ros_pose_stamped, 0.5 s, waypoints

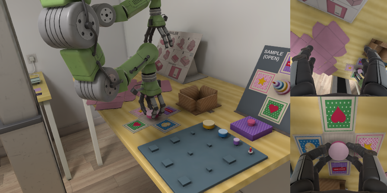R 354 -11 28, 0 0 -100, -14 99 0, 37, tips 19 -27 146, 18 27 146, -18 26 146, -18 -26 146. L 575 272 249, 0 0 -100, 31 -95 0, 126, tips 18 74 147, 18 -74 147, -18 -74 147, -18 74 147. Base. Camera -49 -779 476, 40 83 -39, 87 -48 -10
right_pose: {position: {x: 0.3540, y: -0.0105, z: 0.0279}, orientation: {x: -0.069, y: 0.998, z: 0.001, w: 0.001}}
right_gripper: {position: 0.0372}
right_thumb: {thumb_x: 0.0187, thumb_y: -0.0266, thumb_z: 0.1464}
right_index: {index_x: 0.0184, index_y: 0.0266, index_z: 0.1461}
right_middle: {middle_x: -0.0184, middle_y: 0.0257, middle_z: 0.1460}
right_ring: {ring_x: -0.0184, ring_y: -0.0258, ring_z: 0.1460}
left_pose: {position: {x: 0.5751, y: 0.2724, z: 0.2492}, orientation: {x: -0.988, y: -0.156, z: -0.001, w: 0.001}}
left_gripper: {position: 0.1261}
left_thumb: {thumb_x: 0.0184, thumb_y: 0.0740, thumb_z: 0.1466}
left_index: {index_x: 0.0184, index_y: -0.0741, index_z: 0.1465}
left_middle: {middle_x: -0.0184, middle_y: -0.0741, middle_z: 0.1465}
left_ring: {ring_x: -0.0184, ring_y: 0.0741, ring_z: 0.1465}
base: {forward: 0.0000, left: 0.0000, turn_left: 0.000}

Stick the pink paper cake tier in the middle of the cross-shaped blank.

right_pose: {position: {x: 0.3530, y: -0.0109, z: 0.0173}, orientation: {x: -0.069, y: 0.998, z: 0.001, w: 0.001}}
right_gripper: {position: 0.0360}
right_thumb: {thumb_x: 0.0187, thumb_y: -0.0276, thumb_z: 0.1464}
right_index: {index_x: 0.0184, index_y: 0.0278, index_z: 0.1461}
right_middle: {middle_x: -0.0184, middle_y: 0.0268, middle_z: 0.1460}
right_ring: {ring_x: -0.0184, ring_y: -0.0269, ring_z: 0.1460}
left_pose: {position: {x: 0.5753, y: 0.2724, z: 0.2491}, orientation: {x: -0.988, y: -0.156, z: -0.001, w: 0.001}}
